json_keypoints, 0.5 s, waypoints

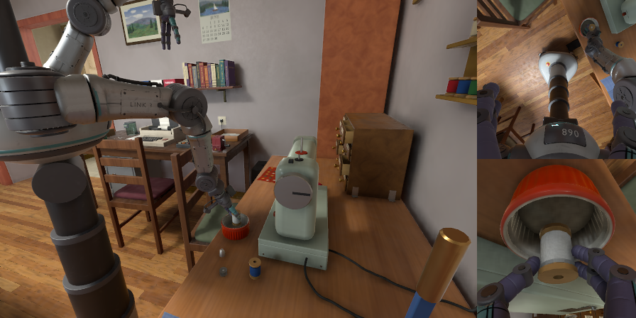R 402 -115 817, 48 -5 -88, 11 99 1, 23, tips 0 -18 96, 8 17 97, -8 16 97. L 324 40 1332, 0 0 -100, 0 -100 0, 83, tips 0 50 96, 8 -49 97, -8 -49 97. Camera 64 -642 1213, 54 78 -32, 81 -58 -5
{"right": {"points": [344.6, -109.3, 922.0, 399.4, -136.5, 816.6, 404.3, -93.8, 816.9], "thumb": [0.0, -17.5, 96.0], "index": [7.6, 17.1, 96.5], "middle": [-7.6, 16.5, 96.6]}, "left": {"points": [323.8, 40.4, 1452.1, 323.8, -11.2, 1332.1, 323.8, 92.0, 1332.1], "thumb": [0.0, 50.0, 96.0], "index": [7.6, -49.3, 96.7], "middle": [-7.6, -49.3, 96.7]}}

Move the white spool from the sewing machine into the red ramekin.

{"right": {"points": [348.7, -109.5, 894.8, 403.1, -128.9, 788.7, 406.3, -101.3, 788.9], "thumb": [0.0, -2.3, 90.8], "index": [7.6, 6.1, 93.5], "middle": [-7.6, 4.4, 92.6]}, "left": {"points": [323.3, 40.5, 1452.4, 323.3, -11.1, 1332.4, 323.2, 92.1, 1332.4]}}
